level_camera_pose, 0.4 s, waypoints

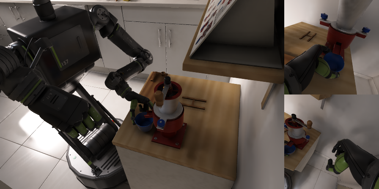R -173 364 299, 7 98 16, 93 0 -37, 14, tips 18 26 107, 17 68 108, 6 43 74, -10 40 66, -21 39 60. L -56 643 534, 11 64 -76, -99 0 -14, 71, tips 15 -4 125, 24 -91 125, 6 -87 125, -10 -42 58, -22 -41 52. Base. Camera 686, -7 68 73, 99 10 0
R457591325507598516593500463014t500500500i500500500m500500500r500500500l500500500 L486661384511564424401500486071t500500500i500500500m500500500r500500500l500500500 B500500500

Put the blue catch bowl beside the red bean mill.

R457591325507598516593500463015t500499500i500501500m500500499l501500500 L486662384511564424401500486068t501500500r500501500
